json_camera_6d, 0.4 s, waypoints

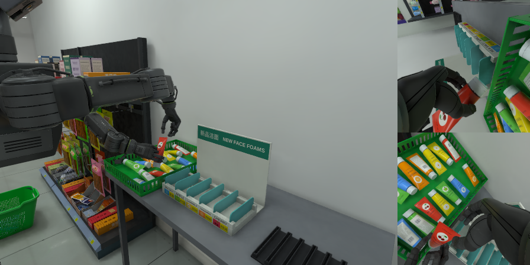R -148 2 1009, -30 94 -16, 59 31 74, 32, tips 13 17 104, 20 62 106, 5 61 105, -8 34 55, -18 33 50. L -186 117 987, 54 31 79, -79 -13 59, 33, tips 13 -16 105, 20 -62 105, 6 -62 105, -8 -35 47, -18 -35 43. Base. Camera 535, 1 -96 -28
{"right": {"position": [-0.148, 0.002, 1.009], "rotation": [-0.748, -0.130, 0.651, 0.592, 0.311, 0.743], "gripper": 0.032, "thumb": [0.013, 0.017, 0.104], "index": [0.020, 0.062, 0.106], "middle": [0.005, 0.061, 0.105], "ring": [-0.008, 0.034, 0.055], "little": [-0.018, 0.033, 0.050]}, "left": {"position": [-0.186, 0.117, 0.987], "rotation": [-0.284, 0.943, -0.173, -0.794, -0.130, 0.594], "gripper": 0.033, "thumb": [0.013, -0.016, 0.105], "index": [0.020, -0.062, 0.105], "middle": [0.006, -0.062, 0.105], "ring": [-0.008, -0.035, 0.047], "little": [-0.018, -0.035, 0.043]}, "base": [0.000, 0.000, 0.000]}

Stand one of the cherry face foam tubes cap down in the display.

{"right": {"position": [-0.148, 0.003, 1.009], "rotation": [-0.748, -0.130, 0.651, 0.592, 0.311, 0.743], "gripper": 0.032, "thumb": [0.012, 0.016, 0.104], "index": [0.020, 0.062, 0.106], "middle": [0.005, 0.061, 0.105], "ring": [-0.008, 0.034, 0.055], "little": [-0.017, 0.032, 0.050]}, "left": {"position": [-0.183, 0.117, 0.985], "rotation": [-0.294, 0.943, -0.157, -0.784, -0.143, 0.605], "gripper": 0.018, "thumb": [0.015, -0.038, 0.099], "index": [0.019, -0.051, 0.102], "middle": [0.005, -0.051, 0.102], "ring": [-0.008, -0.036, 0.047], "little": [-0.018, -0.035, 0.042]}, "base": [0.000, 0.000, 0.000]}
